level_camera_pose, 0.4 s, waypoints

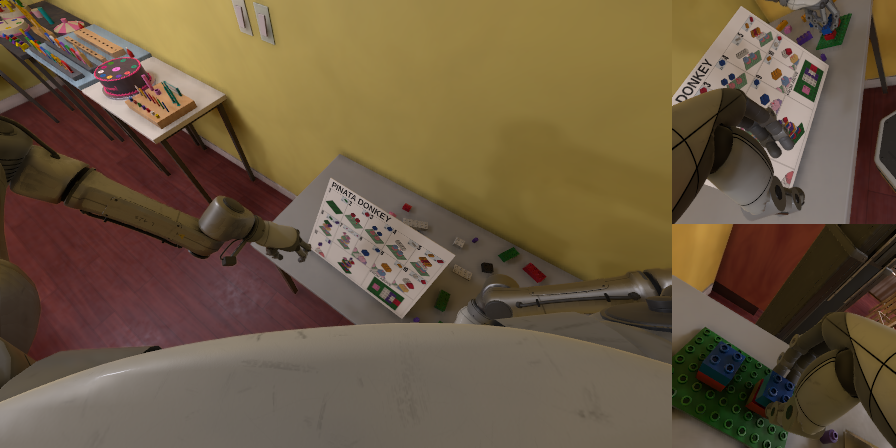R 343 799 54, 0 100 -1, -66 0 -75, 25, tips 15 30 134, 26 72 135, 7 72 135, -11 47 60. L -133 653 265, 0 100 0, -100 0 -7, 42, tips 14 -22 134, 26 -80 135, 7 -80 135, -11 -43 71. Base. Camera 851, 0 87 50, 100 0 0
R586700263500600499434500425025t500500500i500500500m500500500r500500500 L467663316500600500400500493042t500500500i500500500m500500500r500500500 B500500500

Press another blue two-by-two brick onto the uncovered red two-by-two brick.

R586701263500600499434500425011t502535485i497481494m499481493
